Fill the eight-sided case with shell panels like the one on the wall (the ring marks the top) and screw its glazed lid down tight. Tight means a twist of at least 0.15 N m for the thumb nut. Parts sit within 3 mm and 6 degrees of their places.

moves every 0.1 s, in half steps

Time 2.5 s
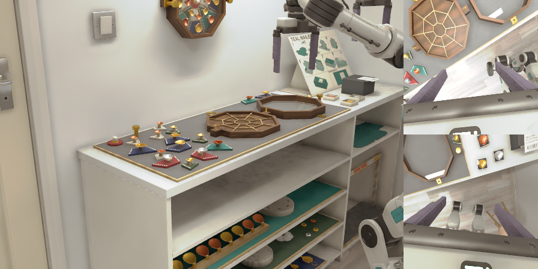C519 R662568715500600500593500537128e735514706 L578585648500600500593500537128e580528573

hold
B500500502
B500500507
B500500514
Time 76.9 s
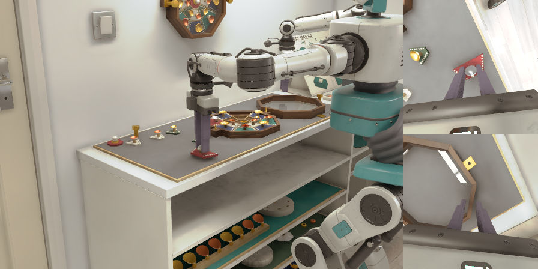C519 R588627754500600500494500600028e659547733 L499633591500600500544500410029e531560523

L517444543500490500500
L528454576500484500500
L537468606501476498500e452482579
L544484624498472499500e445478602
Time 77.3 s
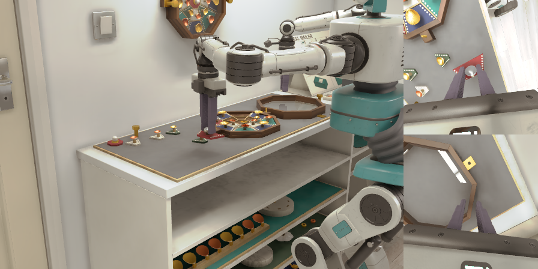C519 R588627754500600500494500600028e659547733 L505623607500600500555500417029e524558534

L548494632500470500500e451480618
L550500633500470500500
L548500635503470500500
L550500636503470500500
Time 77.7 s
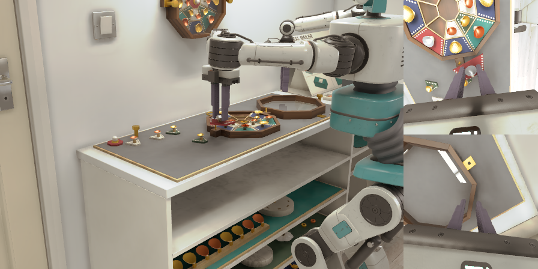C519 R588627754500600500494500600028e659547733 L516623637500600499573499431029e514554562

L550500636503470500500e498488632
L548500635502470501500
L548500635502470501500
L547500633503470500500
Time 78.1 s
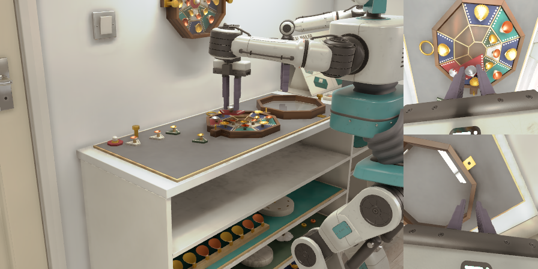C519 R588627754500600500494500600028e659548733 L526623663500600499585499447029e517553593

L543500625502472501500
L535500599503478502500e544500594
L526502572503484502500e538498566
L511510541503490500500e522504537
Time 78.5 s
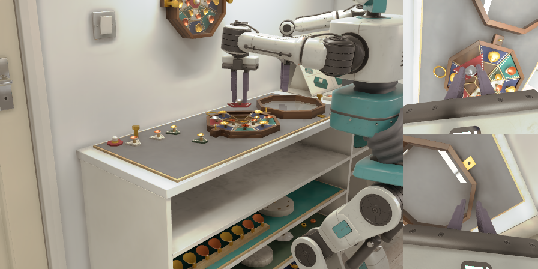C519 R588627754500600500494500600028e659547733 L535623689500600499594500466029e527553615

L504520518
L499526504
L498528499
L498518499
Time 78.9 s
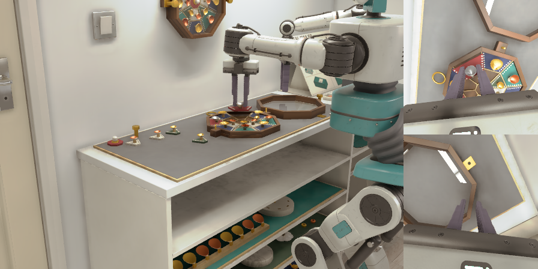C519 R588627754500600500494500600028e659547733 L536628691500600500595500467029e528556617

hold
hold
L500500500
hold
L500506500
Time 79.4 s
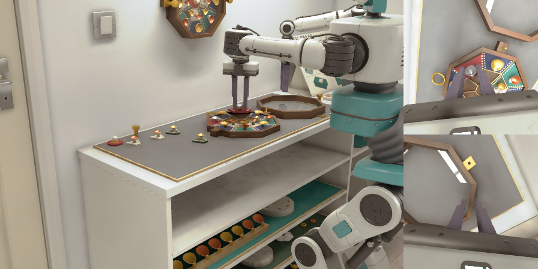C519 R588627754500600500494500600028e659547733 L536629691500600500594500467029e527557617

L497514500500502500500
L498516503
L499512504
L500512503
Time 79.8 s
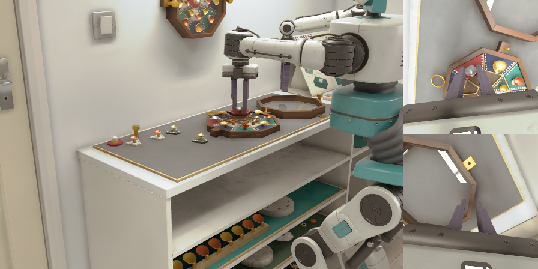C519 R588627754500600500494500600028e659547733 L535632692500600500594500466029e528558617

L500514500500500500510
L501510498500500500506
hold
hold
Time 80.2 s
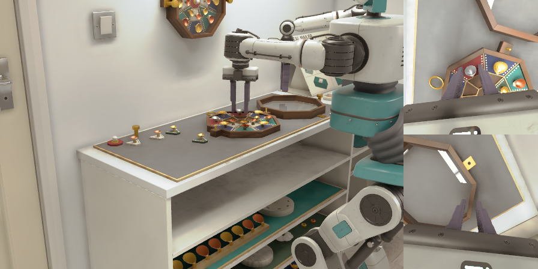C519 R588627754500600500494500600028e659547733 L535634692500600500594500466035e528559617

L500498500
L500488500
L500478500
L500478500
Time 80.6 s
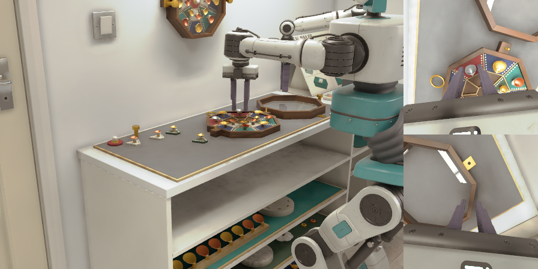C519 R588627754500600500494500600028e659547733 L535631692500600500594500466035e528558617

L495486496500502500500
L478494486500504500500
L456498472500508500497e480496470
L427500450500514500500e469496449
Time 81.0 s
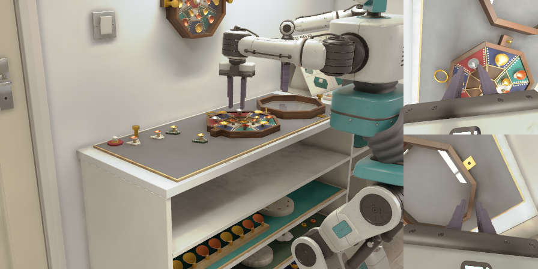C519 R588627754500600500494500600028e659547733 L530629689500600500593500463035e525557614

L402502431500520500500e463496429
L385502420500522500500e464502425
L377498417500524500500e470500427
L375498413500524500500
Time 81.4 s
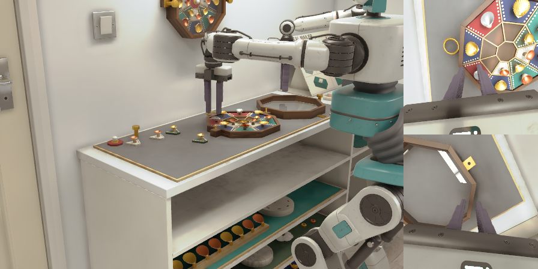C519 R588627754500600500494500600028e659547733 L506629672500600501586500448032e518557597

L377502414499524502500
L382502421499522502500
L394500427499522502500
L420502444499518502500
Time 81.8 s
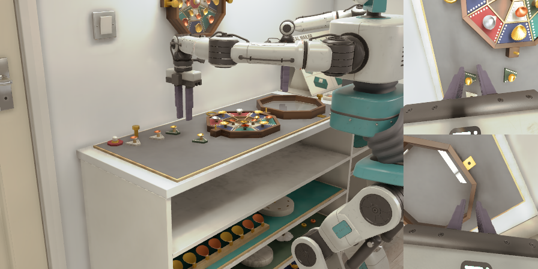C519 R588627754500600500494500600028e659547733 L480629654500600500576500434032e515559587

L446504462499510502500e499496494
L472508481
L489510494502502501500
hold
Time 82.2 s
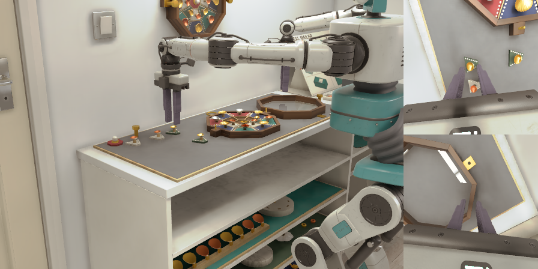C519 R588627754500600500494500600028e659547733 L473631648500600500572500431032e515559586

hold
hold
hold
L503510502
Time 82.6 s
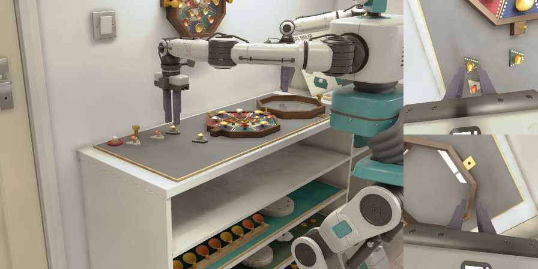C519 R588627754500600500494500600028e659547733 L473631649500600501572500431032e515559586

L506518505
L505522504
L502522501
L500518500
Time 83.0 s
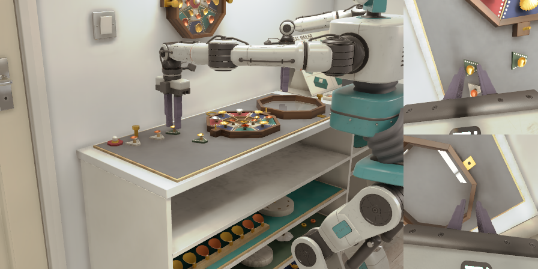C519 R588627754500600500494500600028e659547733 L474636649500600500572500431032e515561586

L500510500500500500483
L500504500
hold
hold
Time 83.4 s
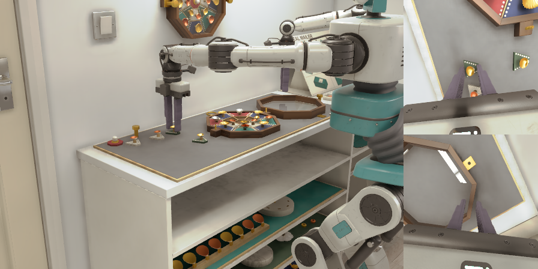C519 R588627754500600500494500600028e659547733 L474637649500600500572500431032e515562586

hold
hold
L500498500
L502484501
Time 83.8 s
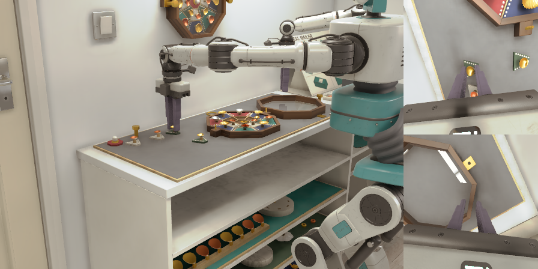C519 R588627754500600500494500600028e659547733 L474637649500600500572500431021e515562586

L508468503500496500500
L527452511500488500500
L554448518500476500500
L591462532498458499500e500476490
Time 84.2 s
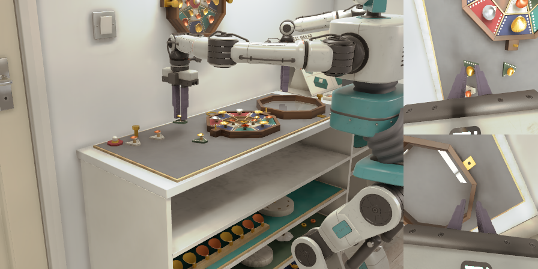C519 R588627754500600500494500600028e659547733 L482627652499600501581501442021e514557584

L623482546500442497500e502480501
L641494552500436497500
L643498550498436499500
L622500545498444499500
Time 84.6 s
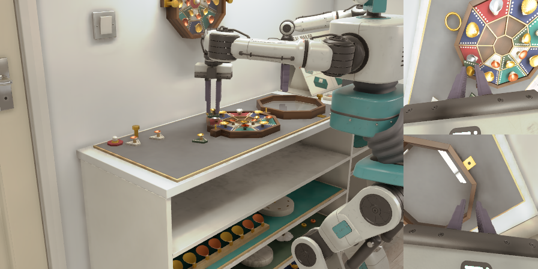C519 R588627754500600500494500600028e659547733 L512625663499600500599501485021e515554587

L592502535500456497500e508496536
L555506520500474497500e506496522
L526510509501488498500
L506518505
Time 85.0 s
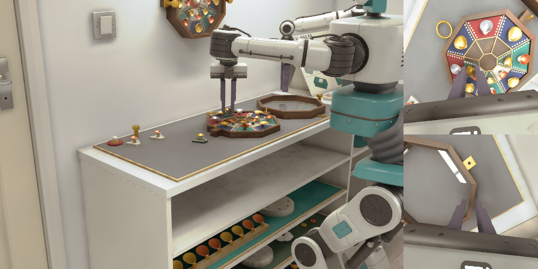C519 R588627754500600500494500600028e659548733 L523626667500600500600500502021e516554592

L500522500
L500516500
hold
L500500500
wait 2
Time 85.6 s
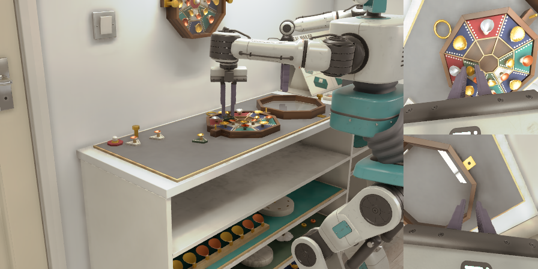C519 R588627754500600500494500600028e659547733 L523629667500600500600500502021e516556592

L500508500
L500516500
L500518500500502500500
L500516500
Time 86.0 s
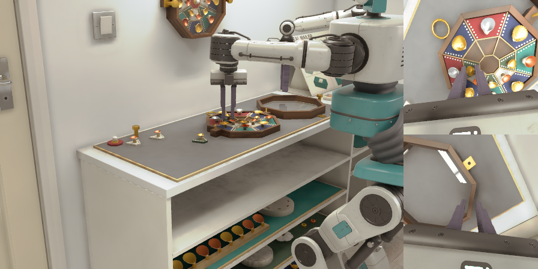C519 R588627754500600500494500600028e659547733 L523632667500600500600500501021e516557592

L498514499
L500510500500500500510
L500506500500500500506
hold
